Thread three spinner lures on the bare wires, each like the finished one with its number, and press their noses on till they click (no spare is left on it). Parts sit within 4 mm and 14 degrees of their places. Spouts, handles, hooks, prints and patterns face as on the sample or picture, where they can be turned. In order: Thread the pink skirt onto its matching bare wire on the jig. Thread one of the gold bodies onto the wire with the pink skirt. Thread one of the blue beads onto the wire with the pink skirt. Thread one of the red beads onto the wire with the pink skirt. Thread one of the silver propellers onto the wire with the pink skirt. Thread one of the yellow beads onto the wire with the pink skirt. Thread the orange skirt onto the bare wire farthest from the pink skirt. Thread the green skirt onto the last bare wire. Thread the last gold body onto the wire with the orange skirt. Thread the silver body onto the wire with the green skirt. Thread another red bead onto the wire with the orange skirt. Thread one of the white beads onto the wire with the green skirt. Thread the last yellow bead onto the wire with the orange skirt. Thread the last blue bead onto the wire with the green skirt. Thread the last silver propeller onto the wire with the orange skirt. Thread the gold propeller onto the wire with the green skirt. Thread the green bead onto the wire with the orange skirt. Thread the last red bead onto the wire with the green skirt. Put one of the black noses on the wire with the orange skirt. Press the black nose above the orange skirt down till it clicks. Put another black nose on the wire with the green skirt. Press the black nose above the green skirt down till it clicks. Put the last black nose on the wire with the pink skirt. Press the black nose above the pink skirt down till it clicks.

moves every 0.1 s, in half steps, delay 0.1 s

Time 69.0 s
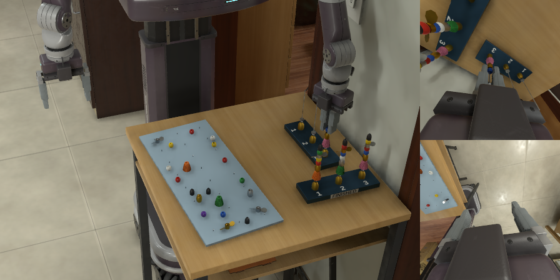C537 R410730596500600500406500465094e424613627 L578758604500600500430500571026e564644640

hold
hold
hold
L501482502
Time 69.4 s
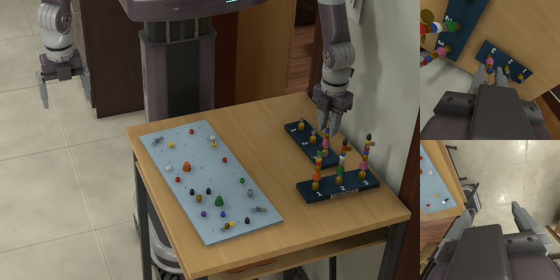C537 R409730596500600500406500465094e424613627 L578758603500600500430500571026e564645640

L499462503
L497432504
L489416505
L468426512
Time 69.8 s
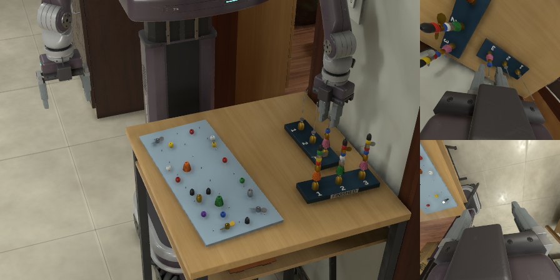C537 R409730596500600500406500465094e424613627 L578749604500600500430500571026e563638642

L445452519
L421486526
L405512530
L400526533501502502500
